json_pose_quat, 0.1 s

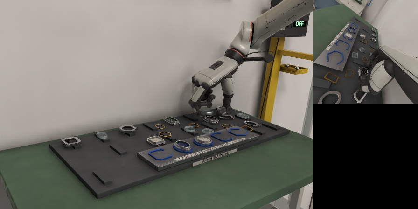R 650 308 28, -1 0 -100, -13 99 0, 23, tips 23 36 155, 24 97 157, 9 62 105, -14 57 93, -30 55 85. Base. Camera -234 758 370, 91 -28 -30, -28 -96 5
{"arm": {"position": [0.650, 0.308, 0.028], "rotation": [0.003, 0.068, -0.998, -0.001], "gripper": 0.023, "thumb": [0.023, 0.036, 0.155], "index": [0.024, 0.097, 0.157], "middle": [0.009, 0.062, 0.105], "ring": [-0.014, 0.057, 0.093], "little": [-0.030, 0.055, 0.085]}, "base": [0.000, 0.000, 0.000]}

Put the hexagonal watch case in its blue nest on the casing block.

{"arm": {"position": [0.651, 0.308, 0.021], "rotation": [0.002, 0.067, -0.998, -0.001], "index": [0.023, 0.097, 0.157], "ring": [-0.014, 0.058, 0.093], "little": [-0.030, 0.055, 0.084]}}
